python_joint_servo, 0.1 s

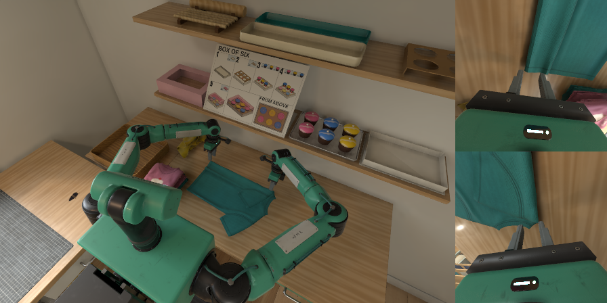R joints 89 32 -103 80 98 -83 -44, 651 -195 71, -15 0 -99, 99 0 -15, 32. L joints 82 31 -91 75 91 -89 -46, 670 194 70, -15 0 -99, -99 0 15, 34. Torso joints 673. Base. Camera -44 -307 1091, 58 32 -75, 49 -87 0
right.servo_j([1.556, 0.561, -1.794, 1.389, 1.709, -1.445, -0.765])
right.gripper.move(0.032)
left.servo_j([1.437, 0.539, -1.596, 1.311, 1.585, -1.551, -0.802])
left.gripper.move(0.034)
torso.move(0.673)
base.move(0.000, 0.000, 0.000)

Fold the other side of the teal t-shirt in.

right.servo_j([1.542, 0.607, -1.788, 1.516, 1.650, -1.416, -0.677])
left.servo_j([1.431, 0.587, -1.610, 1.414, 1.567, -1.514, -0.747])
torso.move(0.683)
